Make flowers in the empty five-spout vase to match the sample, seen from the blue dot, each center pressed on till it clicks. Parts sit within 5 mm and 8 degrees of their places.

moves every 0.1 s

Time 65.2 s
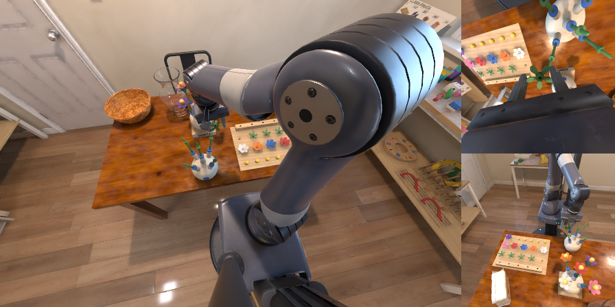C560 R480617345511598514404514475047e521522277 E492560

R469483461503498497500
R469491461503498497500
R468500461504498497500
R467506460504498497500
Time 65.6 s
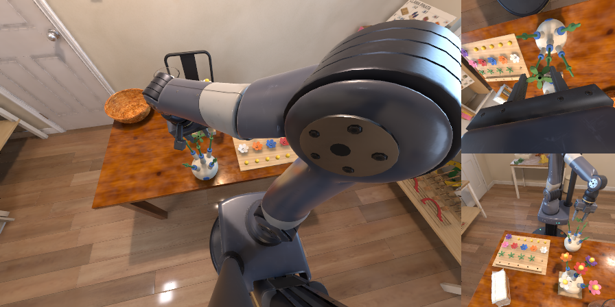C560 R467613328516596521406521473047e521522272 E492560

R467508460503497497500
R470508464503497497500
R474508468503498498500
R481506476502499499500
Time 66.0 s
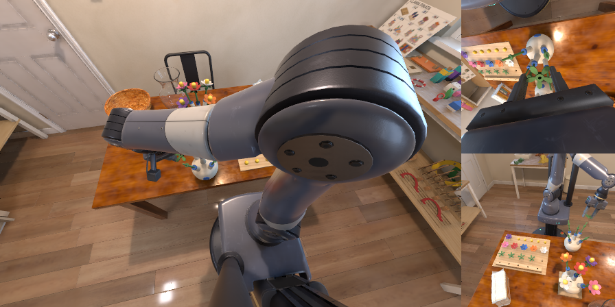C560 R454616312520594528409528471047e514523272 E492560

R489504485501499499500
R496502494
hold
hold
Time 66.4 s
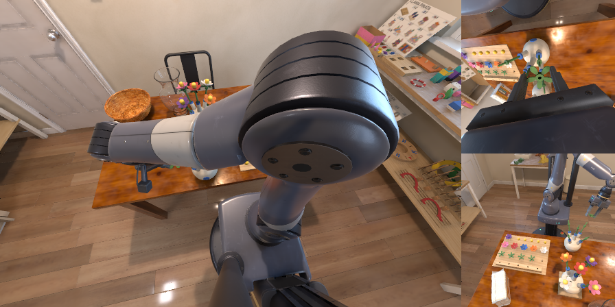C560 R450617308520593529409529470047e511523272 E492560

hold
hold
R501500501
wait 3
R502503502
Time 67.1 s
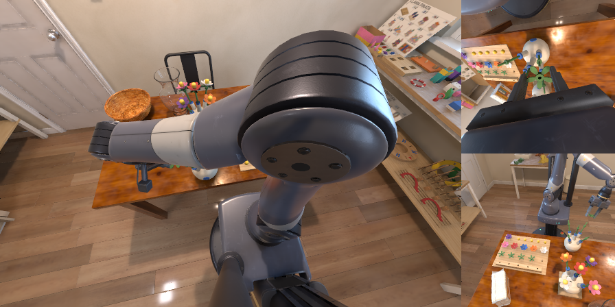C560 R450617308520594529409529470047e511523272 E492560

R503507503500501500500
R504513505
R504518506501501500500
R504518506
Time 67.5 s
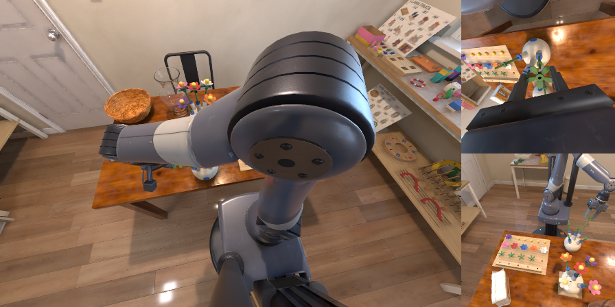C560 R452623310521593529409529472047e509524273 E492560

R504516505
R504512504
R504510504
R504512504
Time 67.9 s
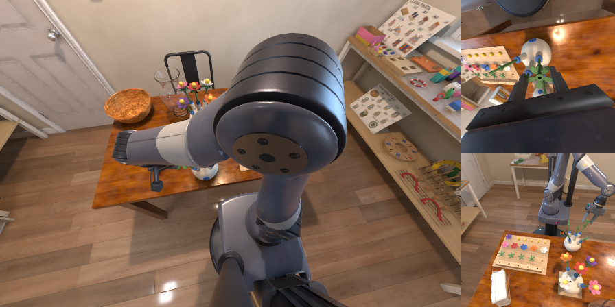C560 R453629312521593529409529472047e506524274 E492560

R504515505
R504515505
R504511504
R503505502
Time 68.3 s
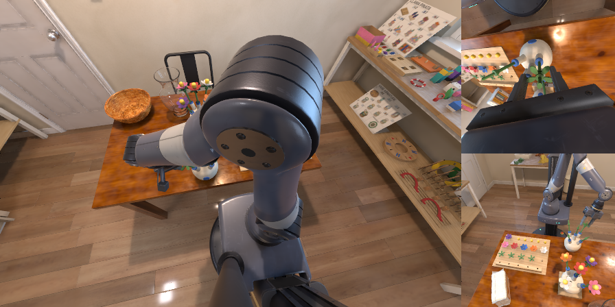C560 R454635314521593529409530472047e503525276 E492560

hold
hold
R501501500500500500511
hold
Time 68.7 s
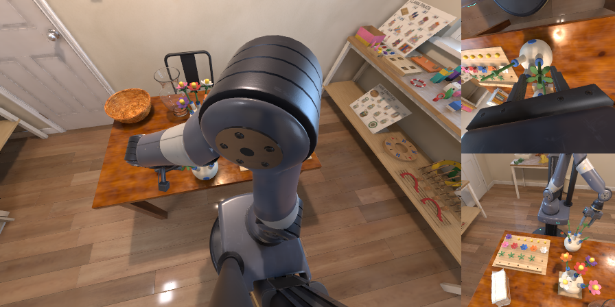C560 R454635314521593529409529472054e503525276 E492560

hold
hold
R501498500
R500495499
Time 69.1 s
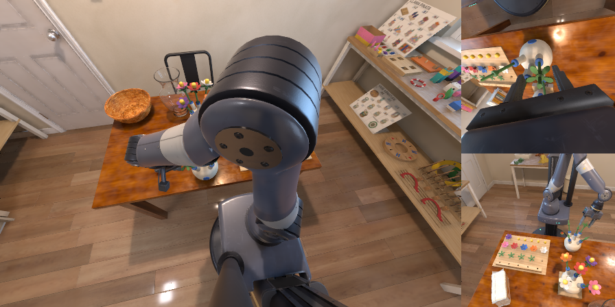C560 R454635314521593529409529472058e503526276 E492560

R499490497
R497480494
R498472494500500501505
R509468504498501501500
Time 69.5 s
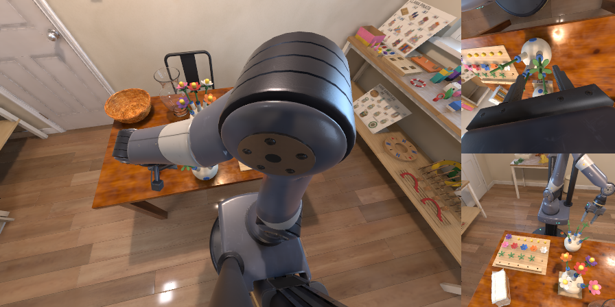C560 R453627312520593529409529472059e508524274 E492560

R522469518497502502500
R532474529497502503500
R537479533496502503500
R538482535496502503500
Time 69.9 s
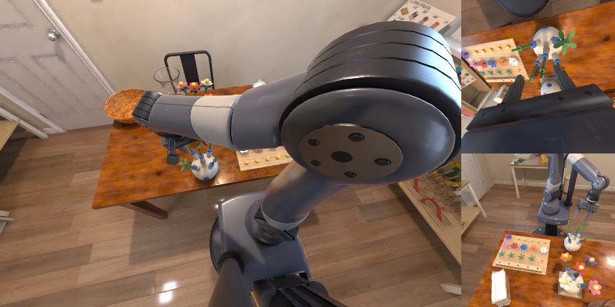C560 R465616323517596524407523473063e521522272 E492560

R538486536497502503500
R538500535497501502500
R538514535497501502500
R537522535497502502500
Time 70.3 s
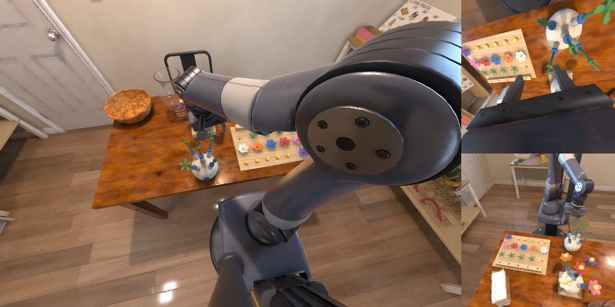C560 R483617340513598517405517474063e525521272 E492560

R537526534497502502500
R535531532497502502500
R532534530497502502500
R530537529497501502500
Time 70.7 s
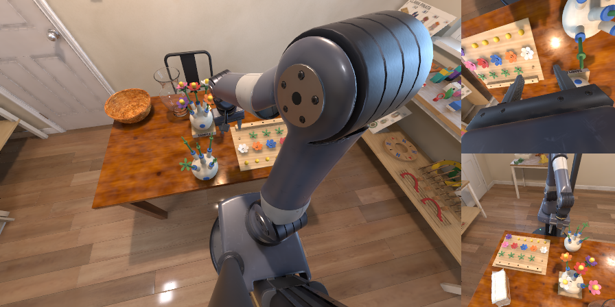C560 R497630354509599511404512476063e522523283 E492560

R530539529498501502500
R529539528498502502500
R529539527497502502500
R529539527497501502500
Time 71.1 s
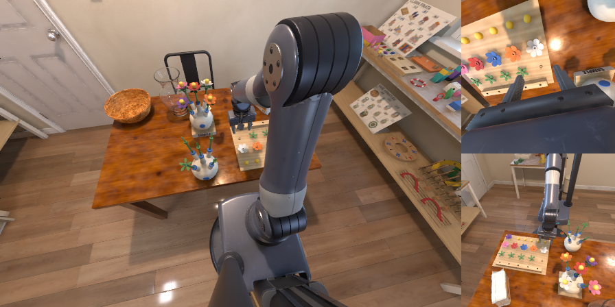C560 R510647366506600506403507478063e520528301 E492560

R530539528498501502500
R529538527498501503500
R529538526497501502500
R527536524498502502500
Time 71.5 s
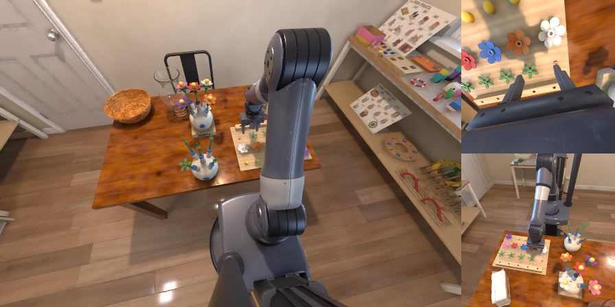C560 R522664378502600501402502479063e525539320 E492560

R524533522498502502500
R518522516
R511513509499500500500
R505506504500500500500
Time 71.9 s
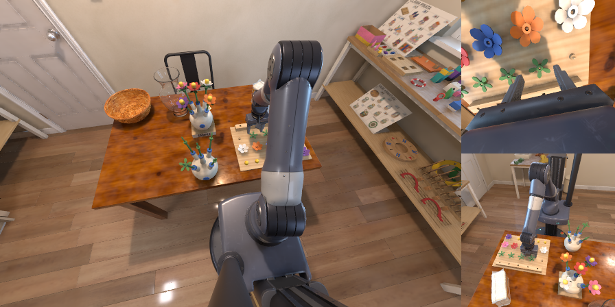C560 R529673384500600499402500481063e529548331 E492560

hold
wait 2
R500499499
hold
R499499498
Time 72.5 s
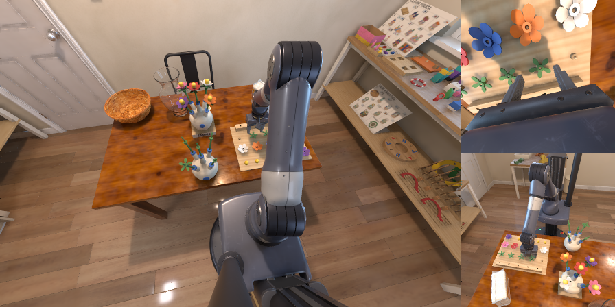C560 R529673384500600499402500481063e529548331 E492560

hold
hold
hold
R500503499
R499508499
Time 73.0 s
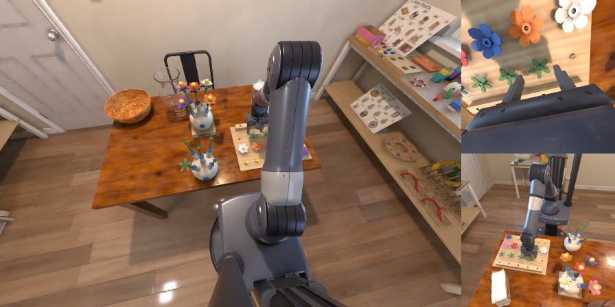C560 R529673384500600499402500481063e529548331 E492560

R499515499
R500520499
R500518499
R500511499
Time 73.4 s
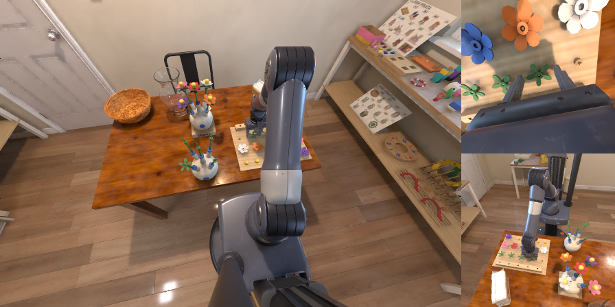C560 R528681384500600499402500481063e529553335 E492560

R500505500
hold
hold
R501499499500500500476
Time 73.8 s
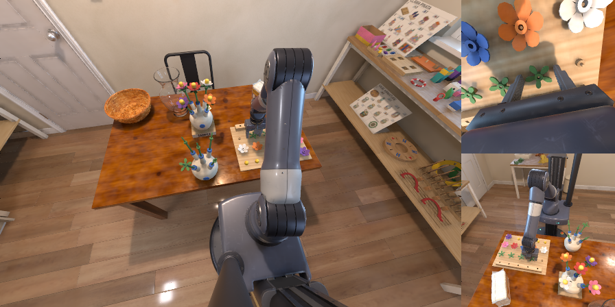C560 R528682384500600499402500481063e529554336 E492560

hold
hold
hold
hold
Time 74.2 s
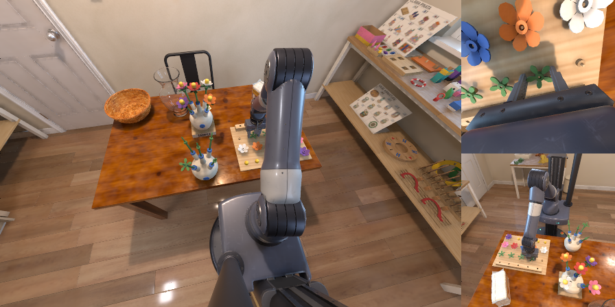C560 R528682384500600499402500481047e529554336 E492560

hold
R500498499
R500492499
R498483498
R491473495
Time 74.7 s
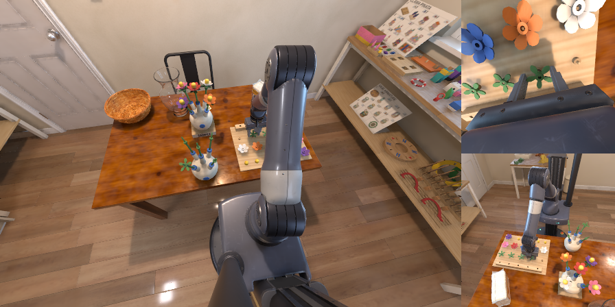C560 R527677383500600499402500481047e528551334 E492560

R482467490499501498500
R472465486498502497500
R464466483497502496500
R462467482497502496500
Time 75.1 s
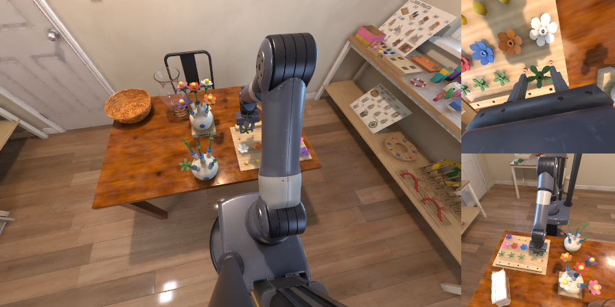C560 R514663377506600497402505483047e522542324 E492560

R463468482497502497500
R463467481498502497500
R463468482498502496500
R462468482497502496500
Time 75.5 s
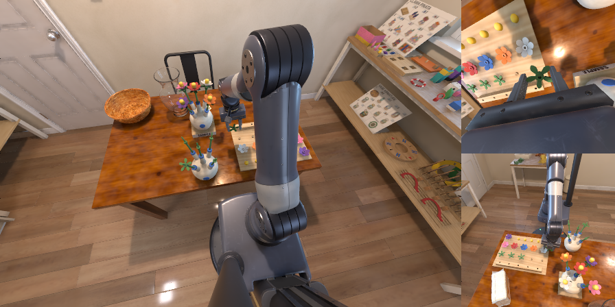C560 R498649370512599493402511486047e514536314 E492560

R463468482497502497500
R463467482497502497500
R463467482497502497500
R463469482497502496500
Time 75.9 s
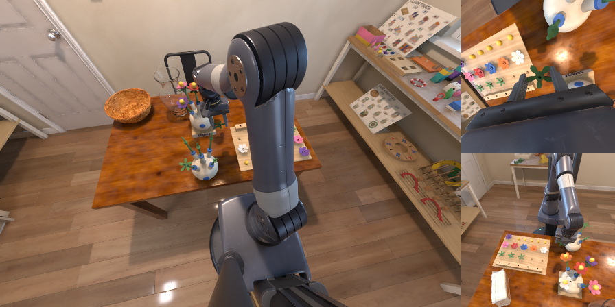C560 R481634362517598489402516488047e508533306 E492560

R461470481498502496490
R459476480497503496500
R457480479497503496500
R456483479497502496500
